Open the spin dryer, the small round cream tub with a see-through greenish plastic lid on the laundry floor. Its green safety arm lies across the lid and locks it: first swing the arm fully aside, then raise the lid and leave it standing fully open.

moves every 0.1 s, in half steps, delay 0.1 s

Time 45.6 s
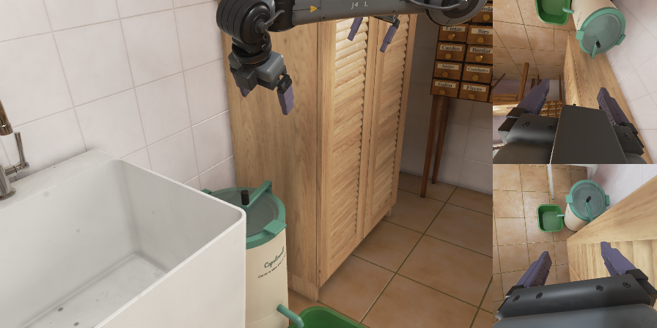C528 R586569561457589484422472557094e673458574 L506569452517583553423477560094e583520430

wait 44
B500503494
B500507482
B500513469
B501518459
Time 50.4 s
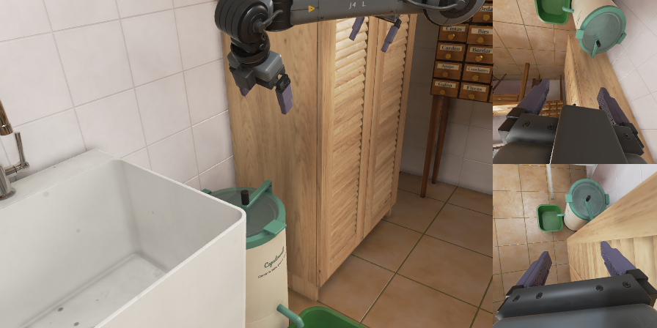C528 R588569562456589485424472558094e675458573 L506569454518583553425477562094e581520430

B501522449
B502525440
B502528433
B502530429
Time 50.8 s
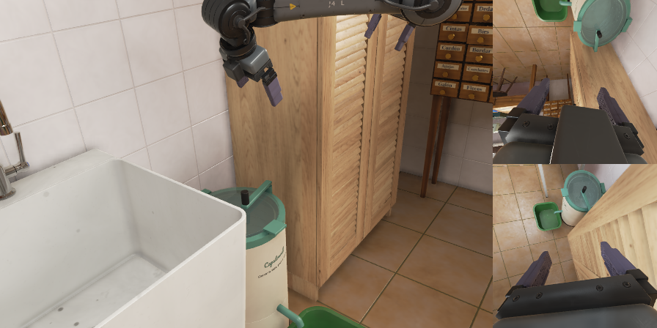C528 R600569563454589492434472569094e688458560 L503569469526583549435477573094e574520434

B502531426
B502531425
B503530428
B503528432
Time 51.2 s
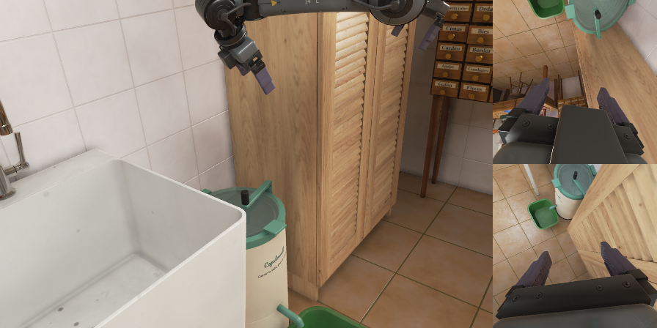C528 R619569561454589502451472583094e705458539 L503569492536583542453477585094e564520442

B502526437
B501523445
B501519455
B500514465
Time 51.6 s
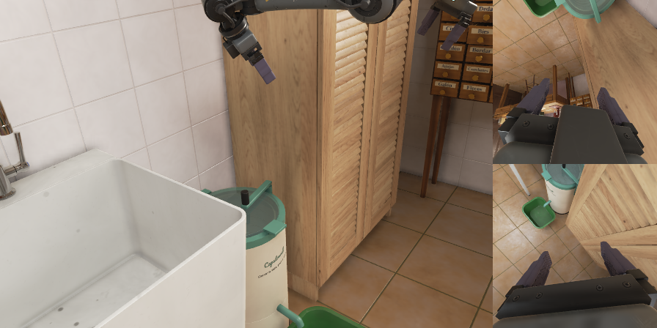C528 R635569556455589511468472591094e714458518 L507569512544583534471477593094e558520450

B500509476
B500504489
hold
hold
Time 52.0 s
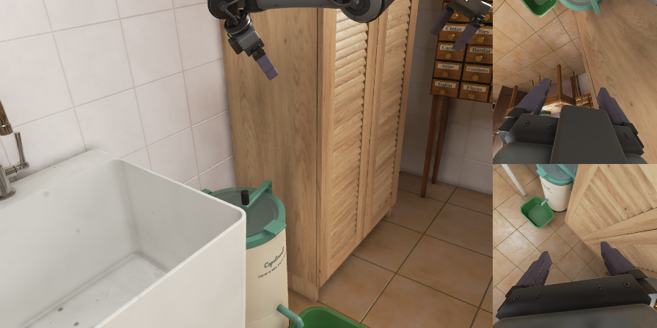C528 R641569554456589515475472593094e717458509 L510569519546583531478477595094e556520454

hold
hold
hold
hold
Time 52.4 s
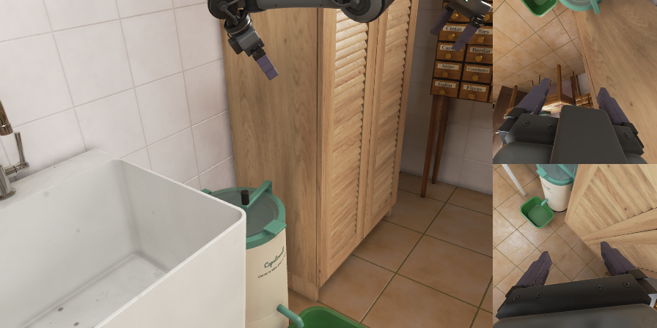C528 R641569554456589515475472593094e717458509 L510569519546583531478477595094e556520454

hold
L497500500499502502500
L490504503500506507500
L477508508497512518500
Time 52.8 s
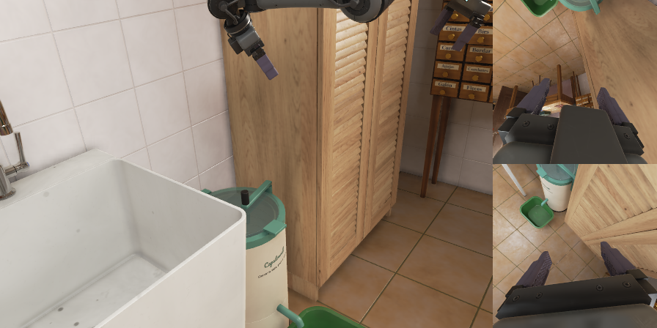C528 R641569554456589515475472593094e717458509 L510569519546583530479477595094e555520454

L462512517495520526500
L446514525494528535500
L436514535494534545500e461502496
L429514545496540555500e457502490
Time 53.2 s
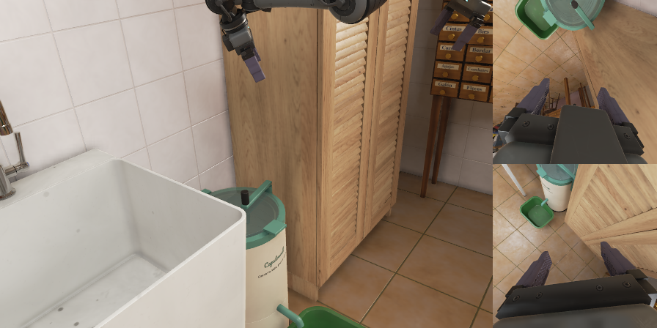C528 R641569554456589515475472593094e717458509 L502572522533592521498478598094e549520453

L426514555500548560500e446500489
L427512568500556563500e438498486
L441516576504564561500e432494484
L461526576505570556500e430492483
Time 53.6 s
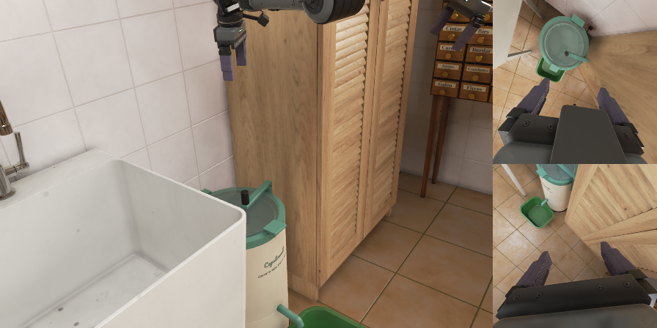C528 R641569554456589515475472593094e717458509 L486575535496599514541489591094e537520452

L485544564504574548500e428488479
L503562542502578537500e428486476
L513564522502580524500e428480476
L510544513502580514500e429474482
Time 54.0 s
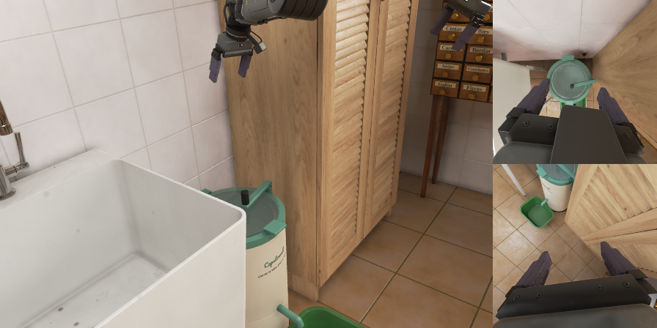C528 R641569554456589515475472593094e717458509 L481584549471592526583511554094e521517448

L507518508502578507500e430468487
L506506495500574500500e433466490
L509506474496568495500e437464490
L511506456493560490500e444462491
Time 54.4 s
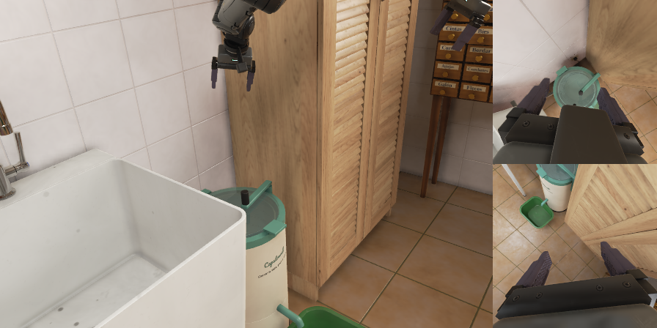C528 R641569554456589515475472593094e717458509 L482590550484590541598518499094e505510445

L508504443490550487500e452464491
L506502439488540486500e459468492
L504500441490532487500e465472494
L501498448491524488500e474476495
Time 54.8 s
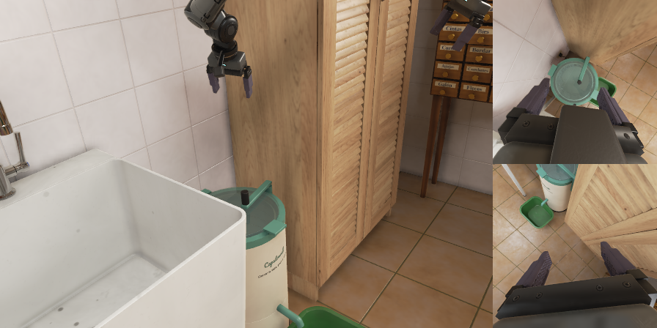C528 R641569554456589515475472593094e717458509 L484591538507593537591509461094e494503443

L500498460492516491500e484484498
L501498476495508494500e490492500
hold
hold
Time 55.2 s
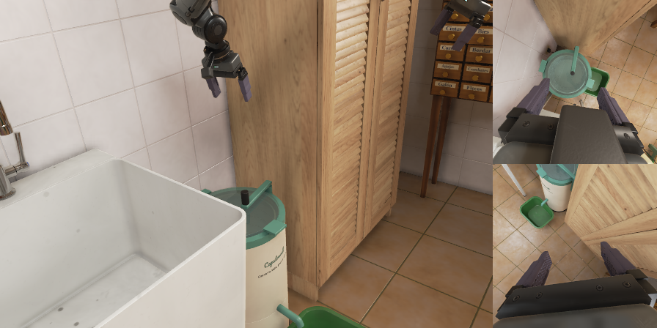C528 R641569554456589515475472593094e717458509 L484591529517594530586500449094e490499442

hold
hold
L501500498
hold
